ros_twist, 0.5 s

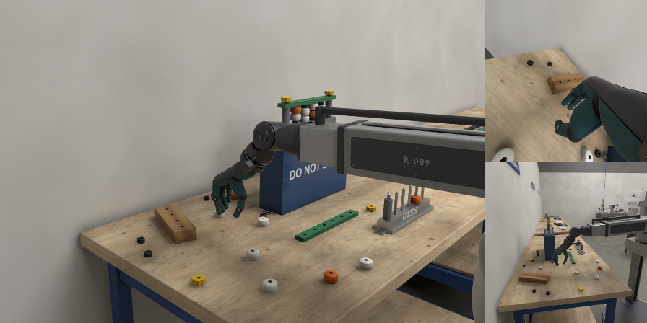R 691 -178 91, 0 -1 -100, 99 -11 0, 32, tips 15 24 122, 21 71 123, 4 71 123, -12 72 120, -28 74 107. Base. Camera 209 807 526, 39 -88 -27, -91 -41 0

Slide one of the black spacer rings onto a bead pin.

twist: {linear: {x: 0.175, y: 0.168, z: -0.035}, angular: {x: -0.01, y: 0.01, z: 0.02}}
gripper: {position: 0.032}
thumb: {thumb_x: 0.000, thumb_y: 0.000, thumb_z: 0.000}
index: {index_x: 0.000, index_y: 0.000, index_z: 0.000}
middle: {middle_x: 0.000, middle_y: 0.000, middle_z: 0.000}
ring: {ring_x: 0.000, ring_y: 0.000, ring_z: 0.000}
little: {little_x: 0.000, little_y: 0.000, little_z: 0.000}
cmd_vel: {linear: {x: 0.000, y: 0.000}, angular: {z: 0.000}}
